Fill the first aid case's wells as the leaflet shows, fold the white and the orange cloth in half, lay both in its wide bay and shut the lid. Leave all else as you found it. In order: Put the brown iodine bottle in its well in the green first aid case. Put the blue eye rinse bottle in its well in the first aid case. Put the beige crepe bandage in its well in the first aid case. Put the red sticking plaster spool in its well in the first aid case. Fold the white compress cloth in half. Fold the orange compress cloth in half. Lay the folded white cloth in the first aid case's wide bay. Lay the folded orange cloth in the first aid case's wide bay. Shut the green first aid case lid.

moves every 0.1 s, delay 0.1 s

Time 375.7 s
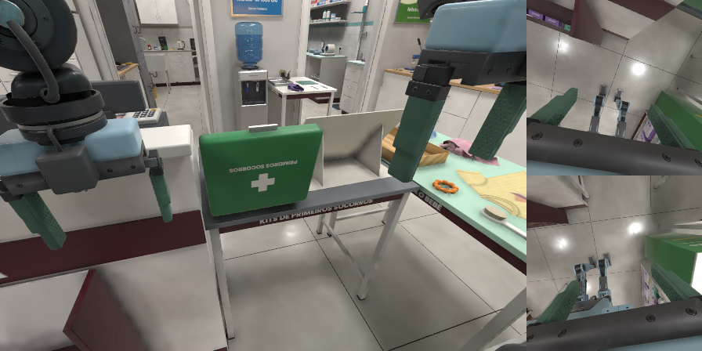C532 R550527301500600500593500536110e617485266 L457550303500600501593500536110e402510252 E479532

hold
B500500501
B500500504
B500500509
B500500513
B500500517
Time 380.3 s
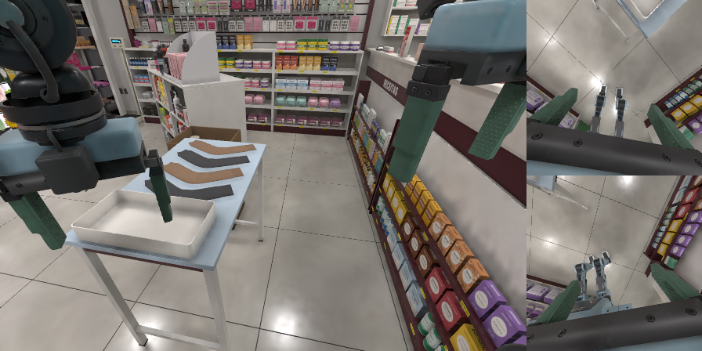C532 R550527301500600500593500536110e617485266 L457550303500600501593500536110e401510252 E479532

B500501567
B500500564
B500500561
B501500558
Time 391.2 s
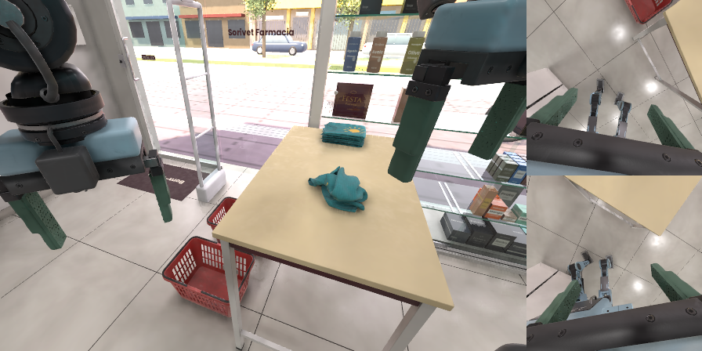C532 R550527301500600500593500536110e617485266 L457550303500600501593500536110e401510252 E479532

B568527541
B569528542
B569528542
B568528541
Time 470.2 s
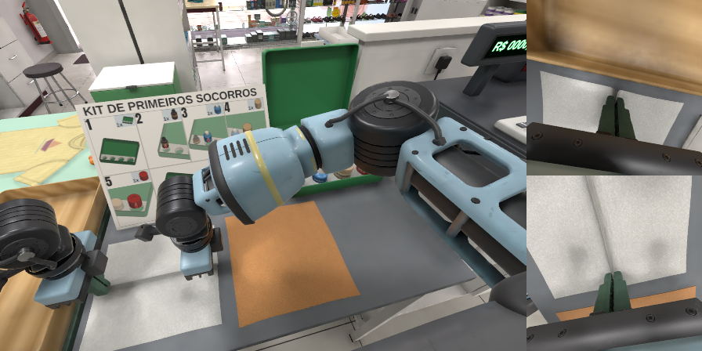C545 R473620303500600500478500598003e545541315 L422619294500600500479500598002e372537243 E485545

R496462517 L497462510500499500500
R495462523500499500500e502481499 L495463517
R494465527e498482498 L493466525499499500500e506482508
R493470531e495487497 L492471531
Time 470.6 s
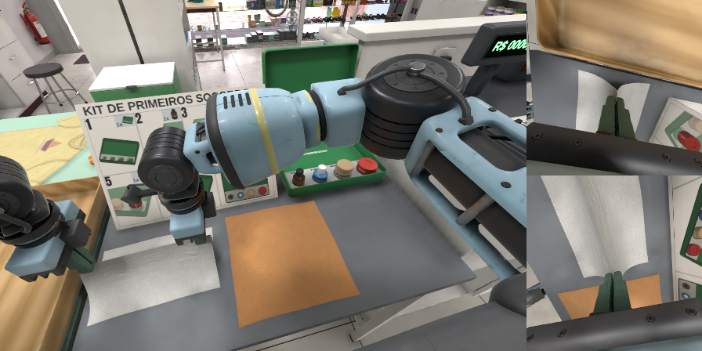C545 R471603312500600500477500597003e546533315 L420603299501600500477500597002e372531242 E485545

R491475535 L491475535
R491483538 L490482538
R491489535 L490489536
R497503514 L496504513
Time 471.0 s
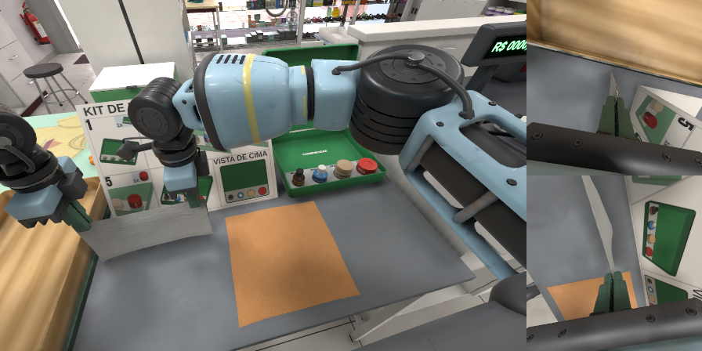C545 R467593327500600500476500597003e543530314 L416593315501600499477501597002e377526249 E485545

R503517490 L502517489
R506524477e507504503 L505523477
R506524475 L505523475
R506524477 L505524476
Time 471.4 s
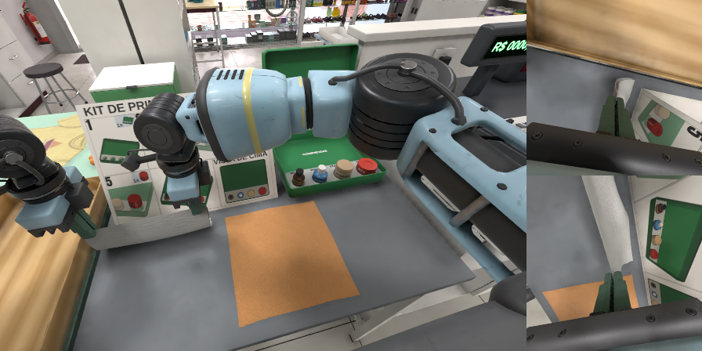C545 R467601323500600500476500597003e543533314 L417601311500600500477501597002e377529249 E485545

R506524478 L506524476500500500500
R506523477 L506523476
R507524476 L505523476e494506491
R506524477 L505524476
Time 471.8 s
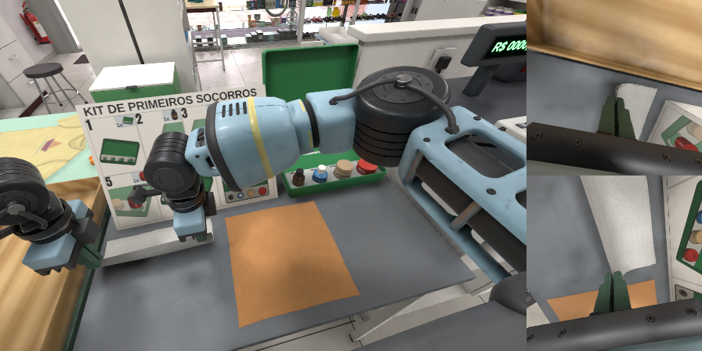C545 R470611313500600500477500597003e545536315 L420611301500600500477500597002e373533245 E485545

R506523478 L505523477
R506521480e499507500 L505521479
R505517482500499499514e496504499 L504517483500500500514
R503510490 L502510490
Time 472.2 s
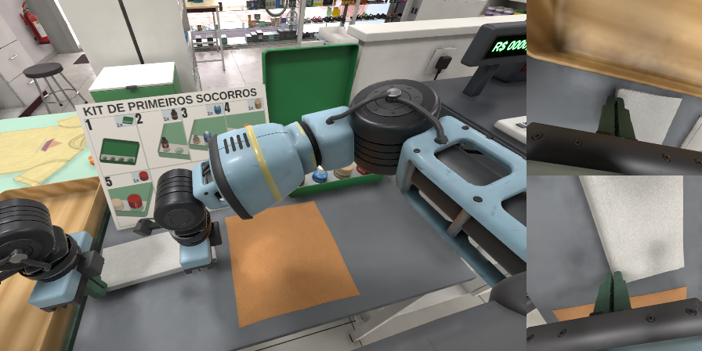C545 R473621304500600500476500597003e545540315 L422620291500600500477500597002e371537241 E485545

R500503497500500500500
hold
R500500500
hold
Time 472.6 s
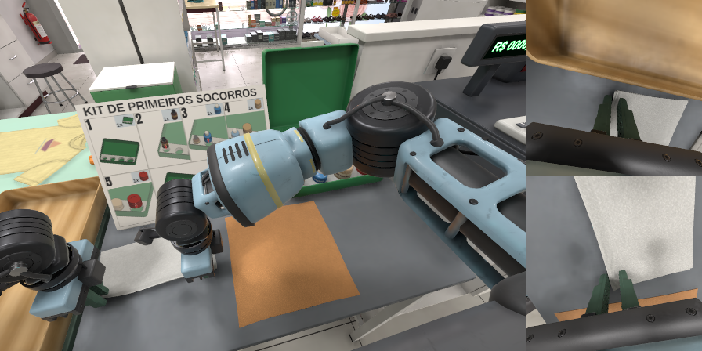C545 R473622302501600500476500597017e544541315 L422622289500600500477500597016e371538241 E485545

hold
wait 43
R500500498 L501499498
R502498490 L502497490
R505493483500500500524 L505493483500500500524
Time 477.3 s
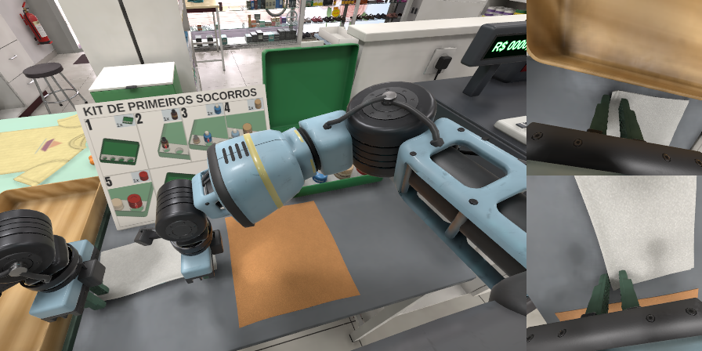C545 R473622301501600500476500597017e544541315 L423622289500600500477500597016e371538240 E485545

R510480486 L510481486
R516470494 L516471495e503483504
R529477506e530483505 L529478506e512485524
R542491514e543487506 L542490514e523493540
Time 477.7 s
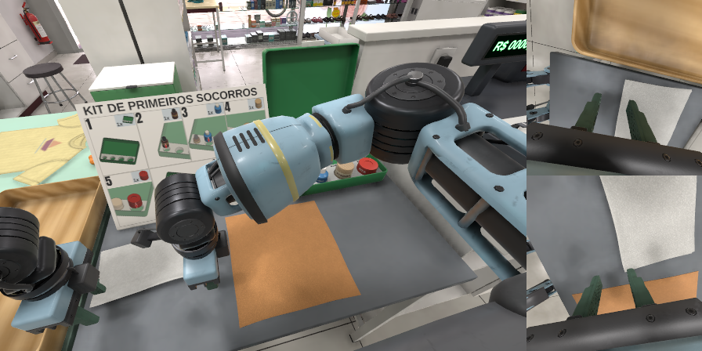C545 R479612297501600500476500597041e549535316 L428612284500600500477500597040e370533239 E485545

R548497518e549491504 L548497518e528497546
R549500517e551496502 L548500518e533499545
R548499517500501500500e552498499 L547499517
R549499517e552497495 L548499517500501500500
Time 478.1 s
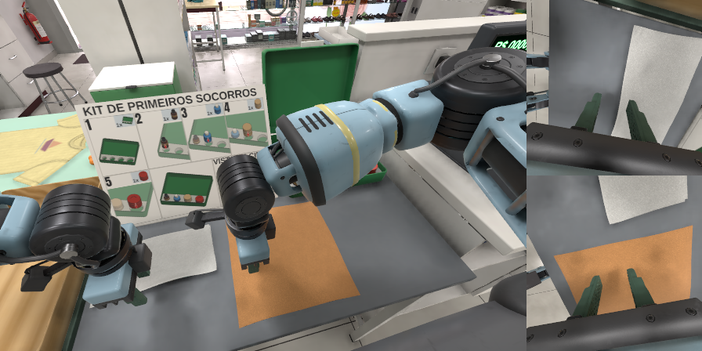C545 R500611304500600500476500597041e569532318 L449611292500600499477501597040e382532257 E485545

R549499517e549496491 L548499518
R548498518 L548499518
R548500517 L547501517
R548501516 L547501517
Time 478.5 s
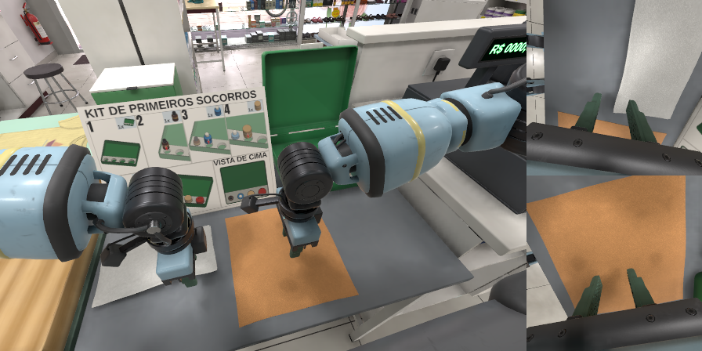C545 R521612312500600500477500597041e592532314 L470613300500600499478501597040e400533273 E485545

R545505516500501499500 L543504516
R539512514 L538511513
R524518508e515507492 L523518509
R509520503 L508520504e510512505
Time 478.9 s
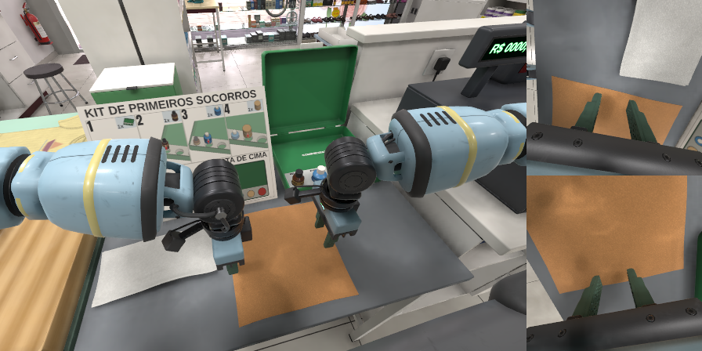C545 R539615318500600500478500598041e610535306 L488615306500600499478501597040e417537282 E485545

R500513501 L500514500e501506501
hold
hold
hold
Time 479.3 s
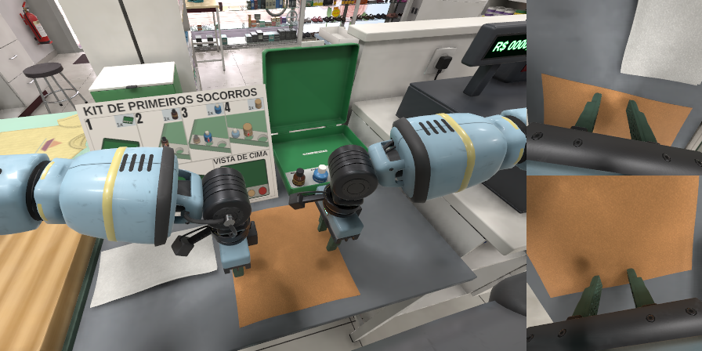C545 R540619318500600500478500597041e611535306 L489619306500600499478501597040e420539283 E485545

R501503500 L501502504500501500500
R502507500500501500500 L503505510501501500500
R503509500 L503508510501501500500
R502508500 L502508505
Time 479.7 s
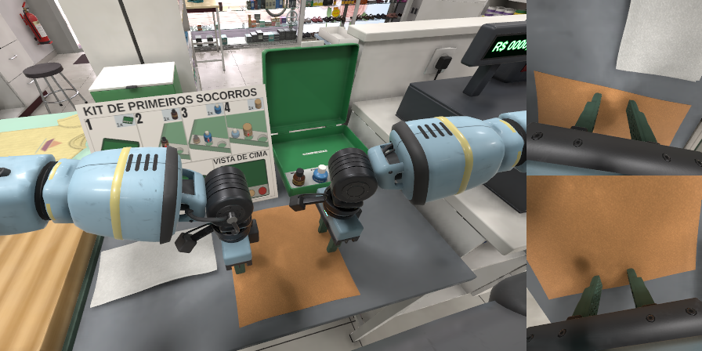C545 R541621318501600500479500598041e611536306 L490621309500600500479500598040e421540283 E485545

R500506500 L500506501
R500504500 L499504500
L499503500
hold
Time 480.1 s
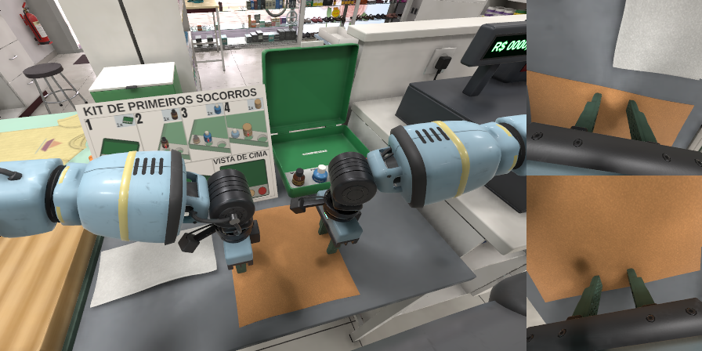C545 R541623318500600500479500598041e611537306 L490623309500600501479500598040e422542284 E485545

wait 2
R500502500500500501491 L499503500500500500491
L499502500
R500502500500500500500 L499502500500500500491
R500502500500500500491 L499502501500500500491
L499502501500500500491
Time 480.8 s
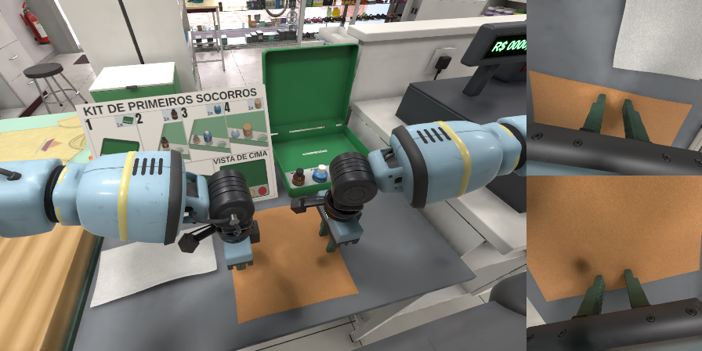C545 R541623318500600500479500598032e611538306 L490623309500600501479499598027e422542284 E485545

R500502500500500500491 L500502500499500500491
L500502500499500500491
R500502501500500500493 L500503500500500500493
L500502499500500500496
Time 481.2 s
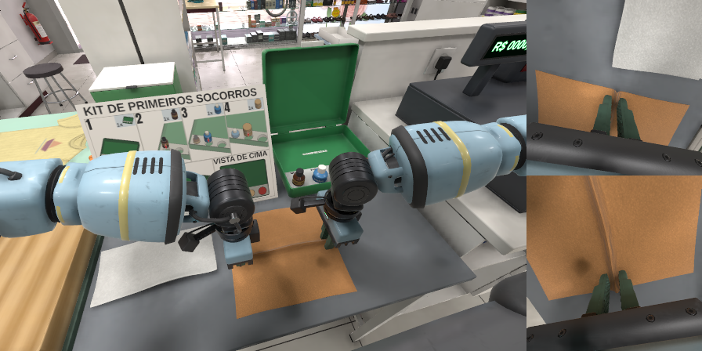C545 R541623318500600500479500598016e611538306 L490623310500600500479500598010e422542284 E485545

R500503500500500500497 L500502499500500500497
hold
R500502500500500500497 L499503500500500500497
hold
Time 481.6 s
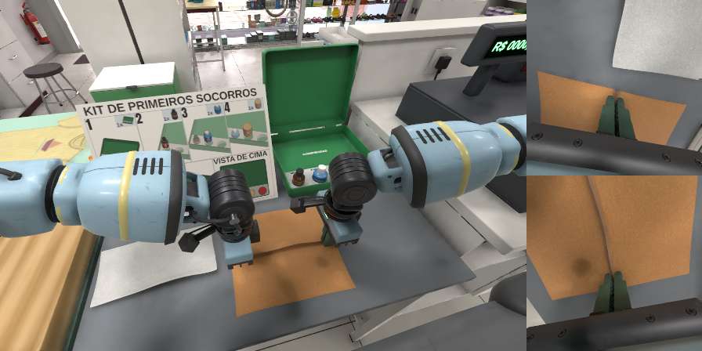C545 R541623318500600500479500598003e611538306 L490623310500600501479499598002e422542284 E485545

L499502500
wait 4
R501491505500499500500 L500491501499499500500
R501478510 L502478503499498500500
R502468514499498500500 L503468507
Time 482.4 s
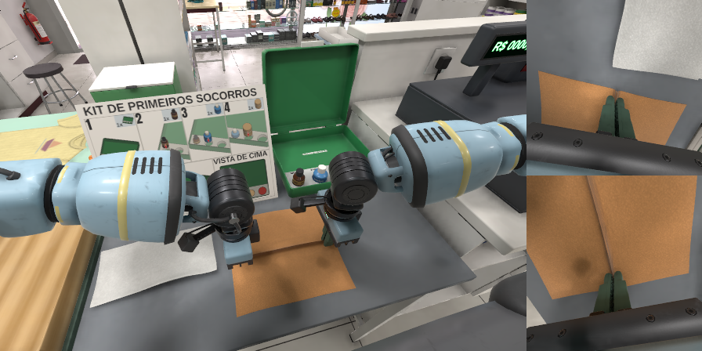C545 R541621319500600500478500598002e612537305 L490621310500600500479500598002e422541284 E485545

R503464516 L503464510500498501500
R504464521500499500500e503484496 L505465516
R506467526e501485497 L506468523499499500500e507490500
R507472531e499488498 L507472529e517489503
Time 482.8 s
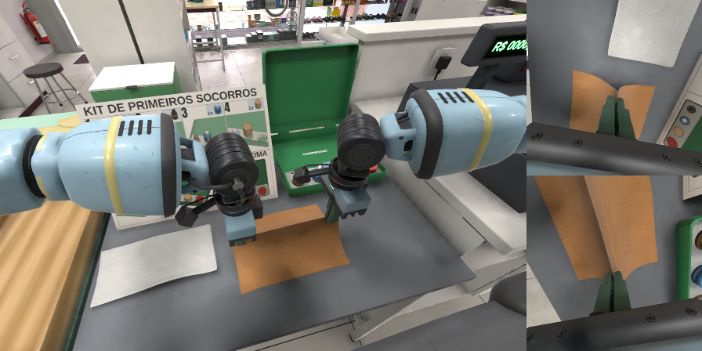C545 R542607327500600500476500597002e613531304 L492607315500600500476500597002e424534284 E485545

R508477533e497492500 L508478532e522492504
R509480536500500500500e495494502 L509480536
R509486536 L509486536
R510494530 L509494530
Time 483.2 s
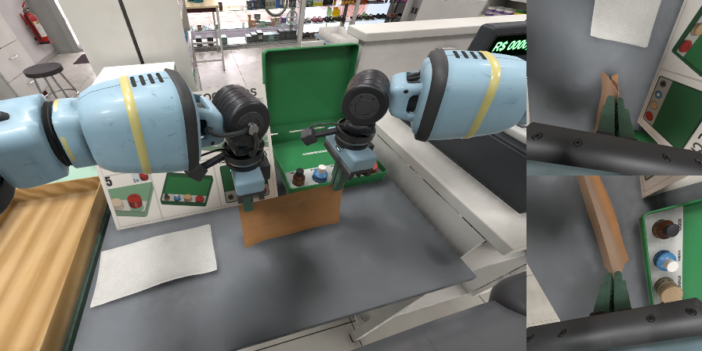C545 R546595341500600500476500597002e612527304 L495595328500600499476501597002e433531285 E485545

R510501520 L508502520
R508511501 L507511502
R506519485 L506519485
R506522478 L505523477
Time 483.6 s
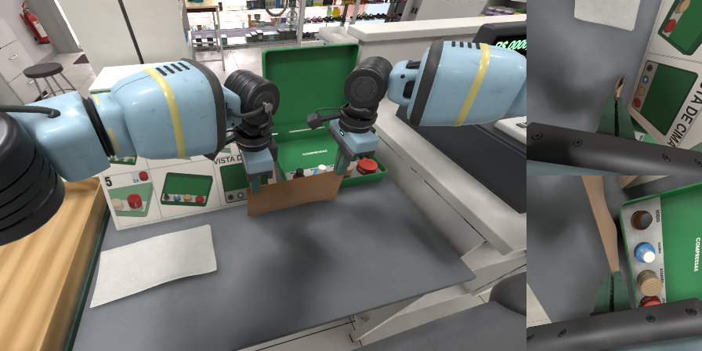C545 R549596349500600500476500597002e611528304 L499596336500600499476501597002e442533286 E485545

R506522477 L505523477
R506522478e511506494 L505522478
R506522478e509505494 L505522478
R505522478 L505522477
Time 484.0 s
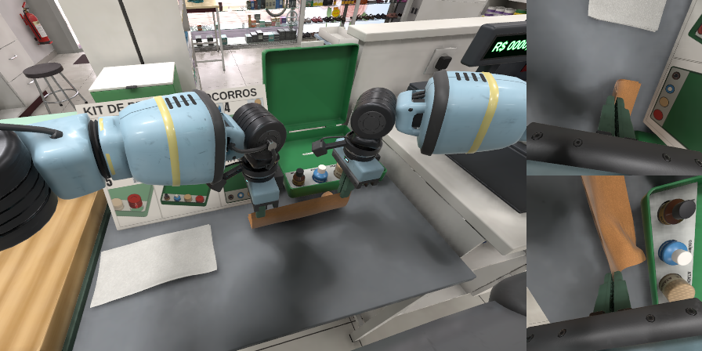C545 R552605339500600500476500597002e617532301 L502605327500600500476501597002e438536286 E485545

R506522478 L505522478
R506522478 L505522478
R506522479 L505522478
R506520481 L505519480
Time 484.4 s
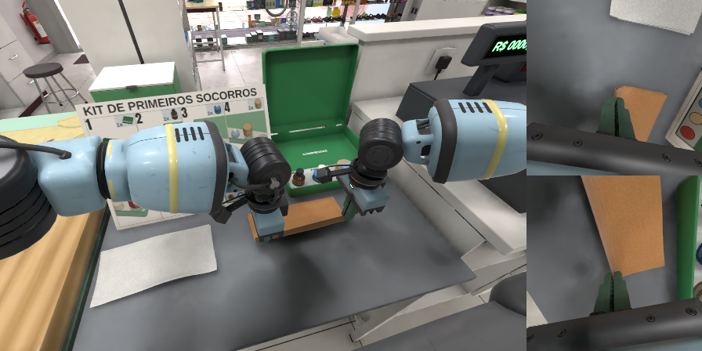C545 R554615329499600500476500597002e621536298 L504615317500600499476501597002e436540286 E485545

R504516484500500499514 L504515484500500501514
R503509490 L502509490
R501503497
hold
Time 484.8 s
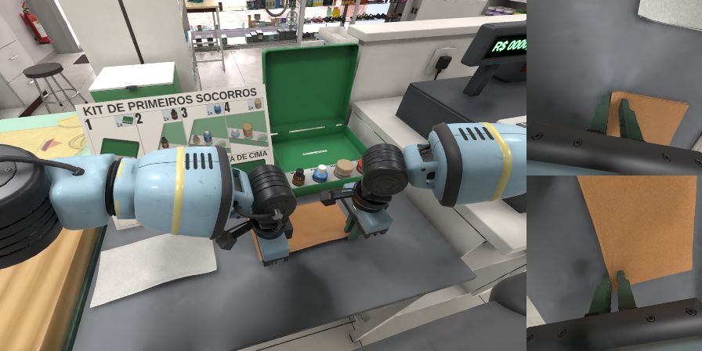C545 R556622322500600500476500597016e623539296 L506622310499600500476500597016e437543286 E485545

hold
hold
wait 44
R500500498 L501500499
R502497490 L503498490
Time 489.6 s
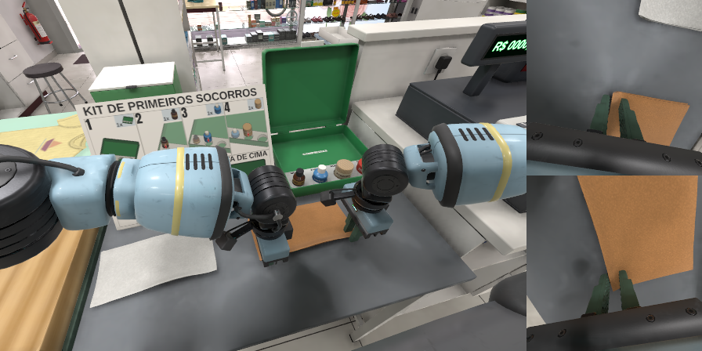C545 R556622322500600500476500597016e623539297 L506622310499600499476500597016e437543286 E485545

R503492482500500500522e509494492 L503492482500500500522
R497480483 L497479483e489482498
R486471488 L486470487e481475496
R468478491500500501500 L468478491
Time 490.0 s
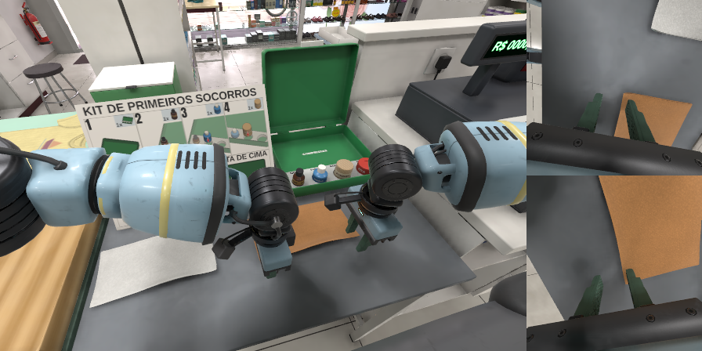C545 R556617317500600500476500597037e625536294 L506617304500600500476500597037e435539286 E485545

R454491492 L454493492500500500500
R447498492501500500500 L448499493501500500500
R447499493 L448499493
R448499492e448497526 L448499492
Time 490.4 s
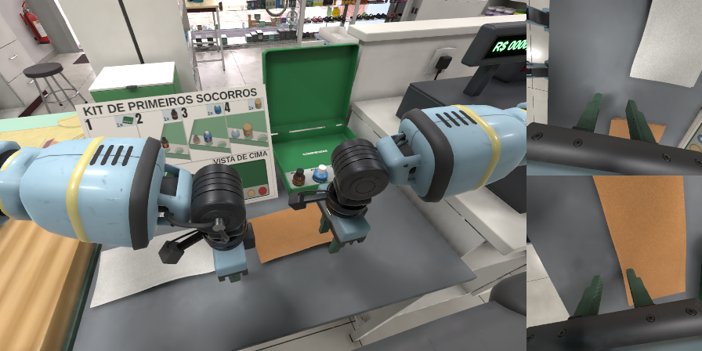C545 R536611312500600501476499597038e612533304 L485612300500600501476499597038e418533281 E485545

R448500492e448496522 L448499492e456494475
R447499493501499501500e447497517 L447499492501500501500e457493472
R447499492e447498513 L447499492e459495469
R448499491501500501500 L448500491e459498465
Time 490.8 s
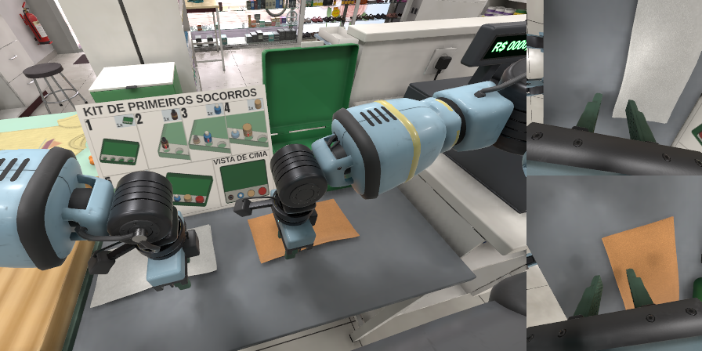C545 R513611309500600502475498597038e589532315 L462611297499600502476498597038e397531271 E485545

R449499492 L449499492e462500463
R448499493 L448499492501500500500e467499461
R449499493501500500500 L448500492
R450501492 L449502493501500501500
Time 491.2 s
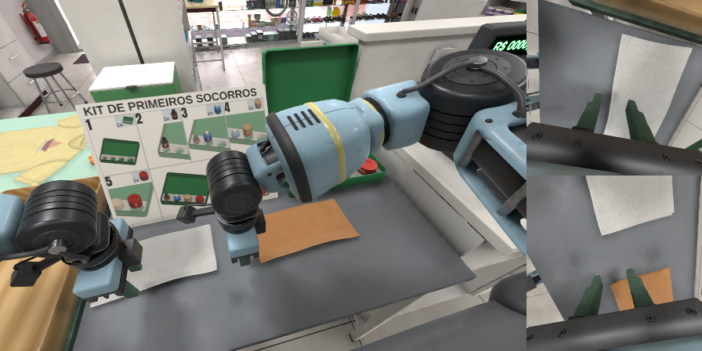C545 R490611306499600503476497597038e566533318 L439611293500600503476497597038e380531254 E485545

R455507492 L454507493
R470513496501500501500 L470512495
R486518499 L486518498
R497513500 L496513500
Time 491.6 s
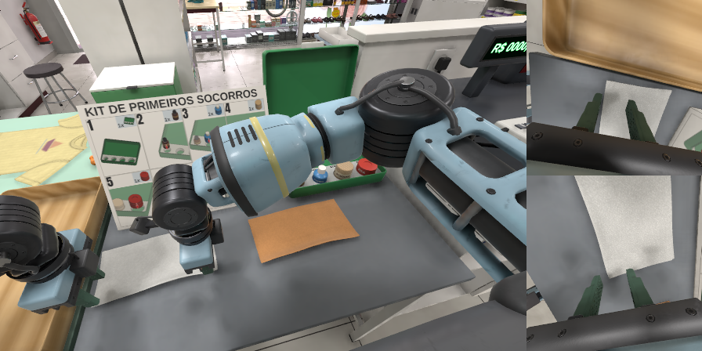C545 R473616304499600504476496597038e547537316 L422616291499600504476496597038e371534240 E485545

R500504500
hold
hold
R501502498500499500500 L502502498500499500500
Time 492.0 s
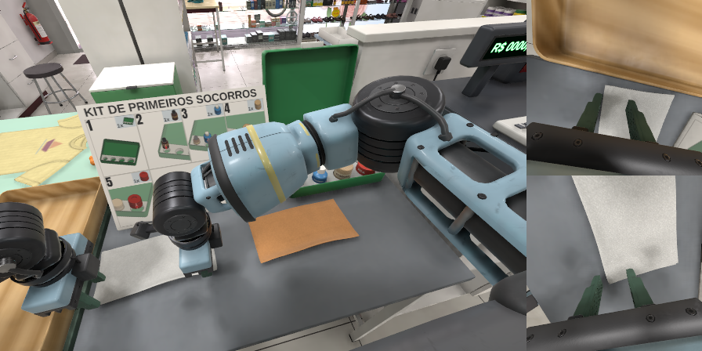C545 R473618303499600504476496597038e546539316 L421618291499600504476496597038e370536239 E485545

R501505494500497500500 L505505494501496500500
R501509493500497500500 L505509493501495500500
R501514496 L503511496
R500514499 L501507499
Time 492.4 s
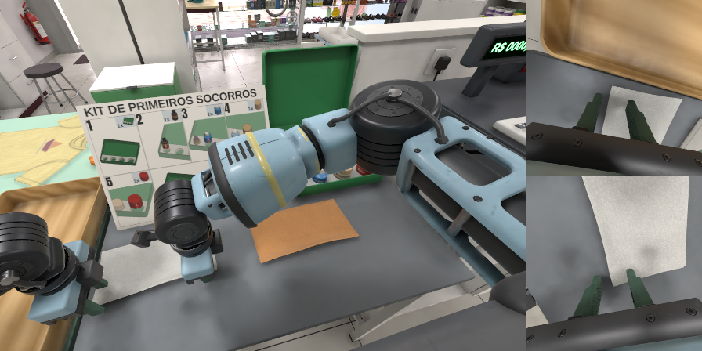C545 R473621301499600504473496596038e546541316 L423621289499600504471495596038e370537239 E485545

R500509501 L500501500
R500504500
R500503500 L500500500
L499502500
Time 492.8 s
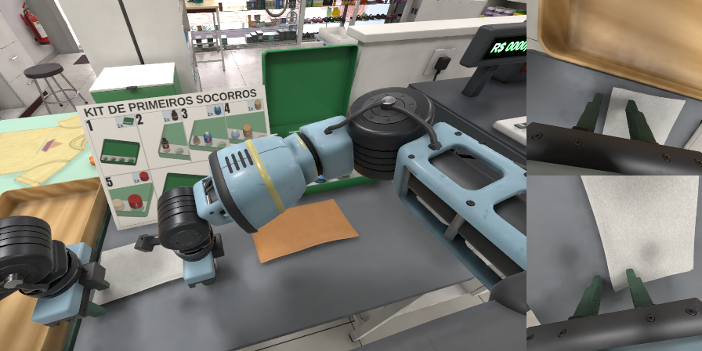C545 R473623302499600504473495596038e545543316 L423621289499600504471495596038e370538240 E485545

L499503500
R500502501500500500491 L499502502500500499491
R499502504 L499501505
R498502506499500500491 L498500507500500500491
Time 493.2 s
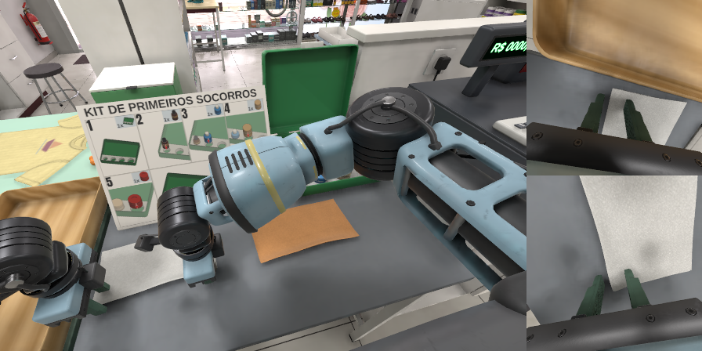C545 R473623302499600505473495596029e545543315 L423622289499600504471496596029e370538240 E485545

R498502507499500500491 L498500507
R498502508500500500491 L498500507500500500491
R498502509500500500491 L498500507
R499502507500500500494 L498500506500500500494
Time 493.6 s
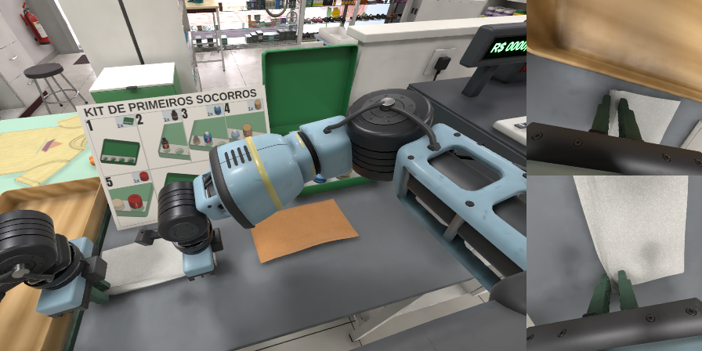C545 R472623305499600504473496596012e545543316 L422622292499600504471496596013e371538241 E485545

hold
R500503503500500500496 L499501502500500500497
L500501501
hold
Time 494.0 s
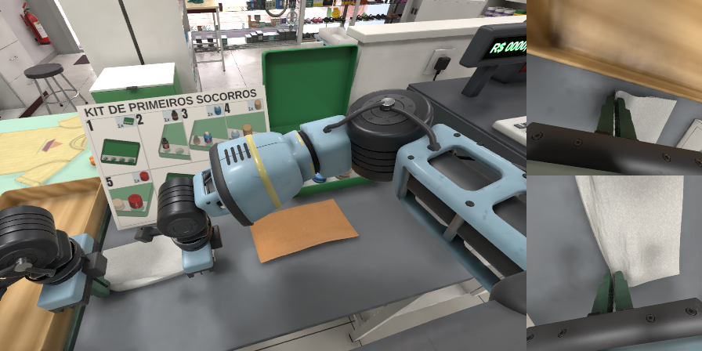C545 R471623305498600503472496596006e545544316 L422622294499600504471495596004e371538242 E485545

hold
R500493507501501500497 L499492504500501500497
R499481510502501500500 L498481507501501501500
R499471511502502500500 L498472509501502501500
R499462510502502500500 L498465509501503501500
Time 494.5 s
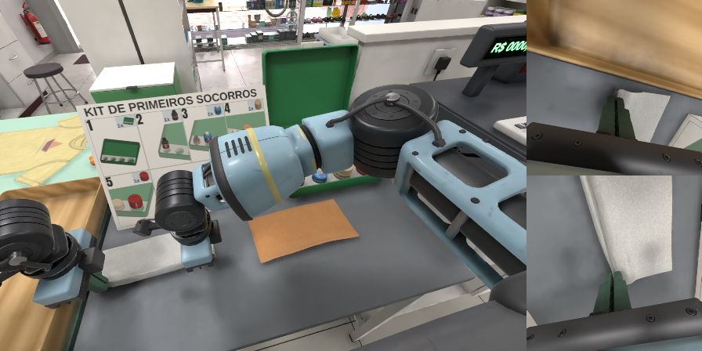C545 R471619307498600505473495596003e546541315 L422618295499600505472495596002e371537241 E485545

R500458507502502500497 L499460507501502501500
R502457504502501500500e507473499 L501458504502502501500
R506455499503501500500e508469498 L505456499502502501500e500480493
R509454494503501500500e511470497 L508455494502501501500e501479493
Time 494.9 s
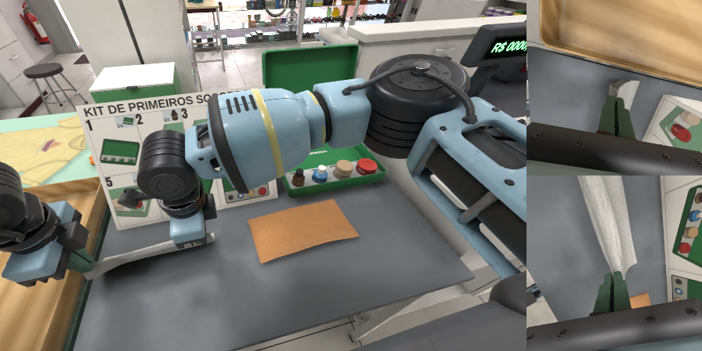C545 R471601310498600508476492597003e548531315 L421600298498600508475492597002e371530239 E485545

R510455492503500501500e512472496 L510455492503500501500e501479492
R509459492503500501500 L509459492503500501500e502482493
R507467494502500500500 L507468494e502485495
R505477495 L505478496501500500500
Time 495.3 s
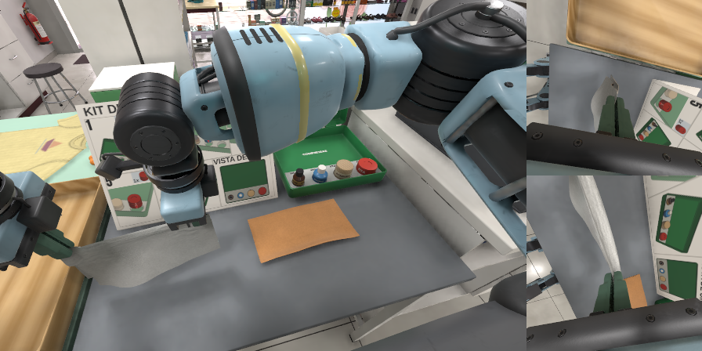C545 R475581307497599513477487596003e553518314 L425581295497599512476487596002e371521236 E485545

R502488498501500500500 L503489498
R501497500 L501497499
hold
hold
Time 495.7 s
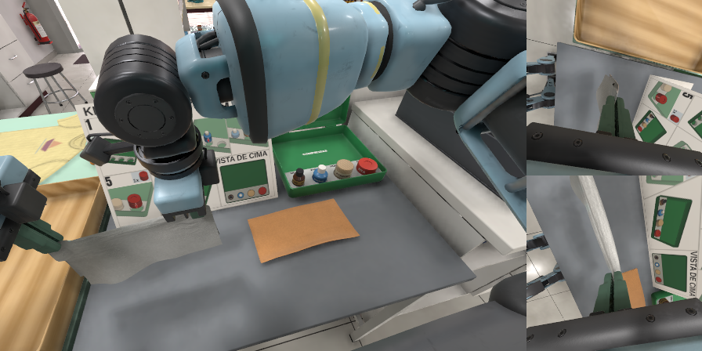C545 R477575306497599514476485596003e554515313 L427575293497599513476486596002e372518235 E485545

hold
hold
B501498499
B504494498
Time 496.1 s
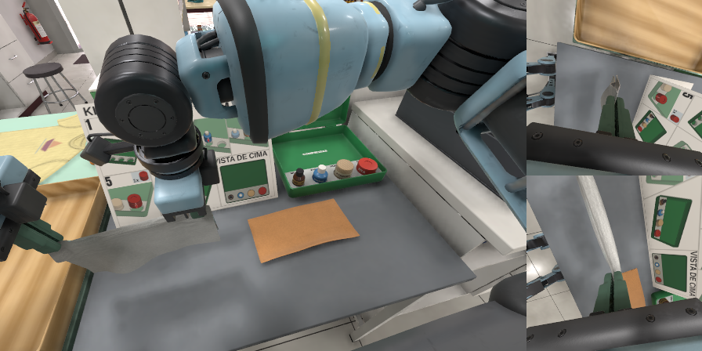C545 R477575306497599514476485596003e555515313 L427575293497599513476486596002e372518235 E485545

L500500501 B509488497
L501500502 B513481495
B516476493
B519472492
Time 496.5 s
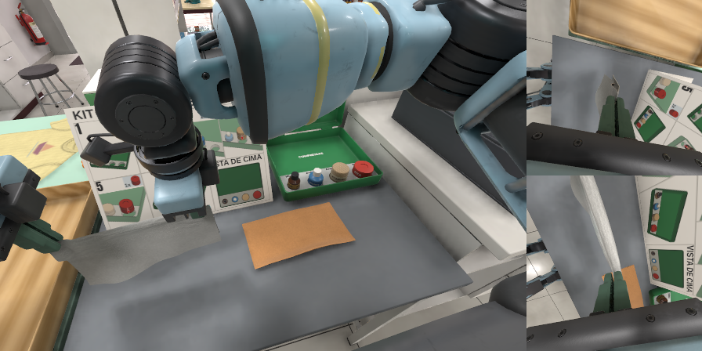C545 R477575306497599515476485596003e555515313 L427575293497599514476486596002e372518235 E485545

B521468491
B523466490
B523466490
B523466490
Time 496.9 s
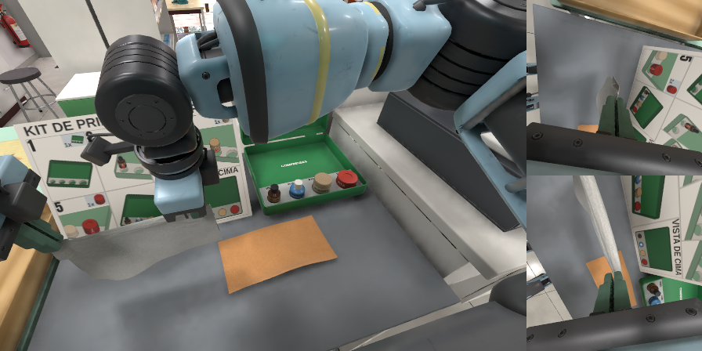C545 R477575306497599514477485596003e555515313 L427575293497599513476486596002e372518235 E485545

B522467491
B521470491
B518473492
B515478494
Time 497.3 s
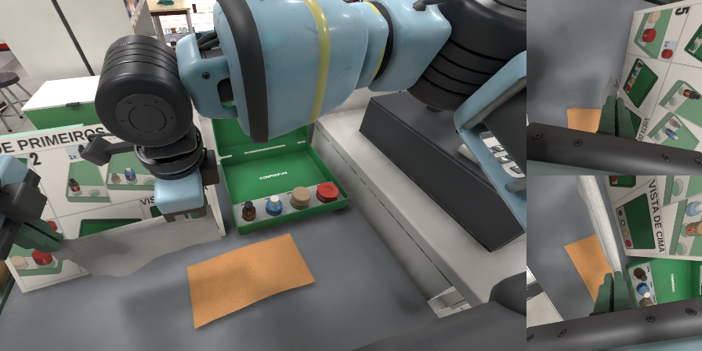C545 R477575306497599514476485596003e554515313 L427575293497599513476486596002e371518234 E485545

B511483495
B507489497
B503495499
hold
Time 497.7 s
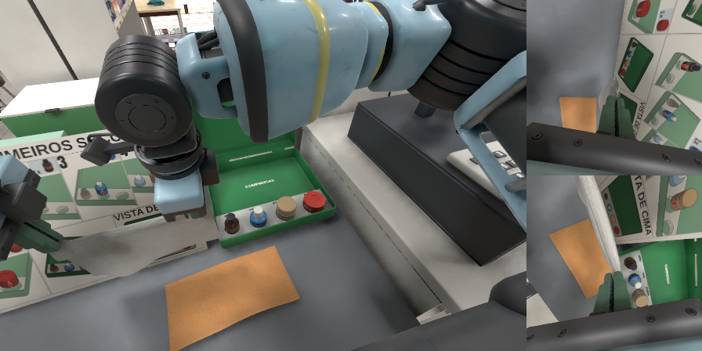C545 R477575306497599514476485596003e554515312 L427575293497599513476486596002e371518234 E485545

hold
hold
hold
hold
